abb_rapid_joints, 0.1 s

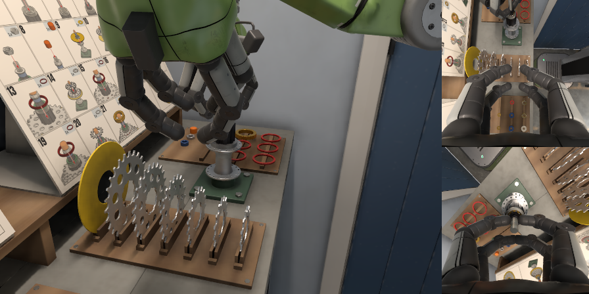R joints -14 11 31 73 116 153 79, 530 -83 116, 0 0 -100, 63 78 -1, 10, tips 19 -13 130, 18 12 130, -18 5 129, -18 -6 129. L joints 9 -20 90 33 84 -135 51, 498 129 190, 0 -53 -85, -100 0 0, 12, tips 18 14 147, 18 -14 146, -18 -14 146, -18 14 146. Torso joints 782. Base. Camera 397 434 300, 22 -89 -41, -97 -24 2
T_ROB_R: MoveAbsJ [-14.4,10.8,30.8,72.9,115.7,152.6,79.1], vmax, fine, tool0;
T_ROB_R: g_MoveTo 9.7;
T_ROB_R: Set_thumb [18.6,-13.4,129.7];
T_ROB_R: Set_index [18.4,12.4,130.0];
T_ROB_R: Set_middle [-18.4,4.9,128.7];
T_ROB_R: Set_ring [-18.4,-5.6,128.8];
T_ROB_L: MoveAbsJ [8.9,-19.6,90.5,33.5,84.1,-135.5,51.1], vmax, fine, tool0;
T_ROB_L: g_MoveTo 12.3;
T_ROB_L: Set_thumb [18.4,14.3,146.5];
T_ROB_L: Set_index [18.4,-14.0,146.3];
T_ROB_L: Set_middle [-18.4,-14.1,146.3];
T_ROB_L: Set_ring [-18.4,14.1,146.3];
Set_torso [782.1];
Set_base [0.0,0.0,0.0];

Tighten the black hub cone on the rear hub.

T_ROB_R: MoveAbsJ [-14.2,10.9,29.5,74.7,114.1,154.5,87.7], vmax, fine, tool0;
T_ROB_R: g_MoveTo 0.0;
T_ROB_R: Set_thumb [18.5,-1.0,122.1];
T_ROB_R: Set_index [18.4,-7.6,117.0];
T_ROB_R: Set_middle [-18.4,-11.5,116.9];
T_ROB_R: Set_ring [-18.4,12.4,116.8];
T_ROB_L: Set_thumb [18.4,14.2,146.5];
T_ROB_L: Set_index [18.4,-14.2,146.4];
T_ROB_L: Set_middle [-18.4,-14.3,146.4];
T_ROB_L: Set_ring [-18.4,14.2,146.4];
Set_base [0.0,0.1,0.0];
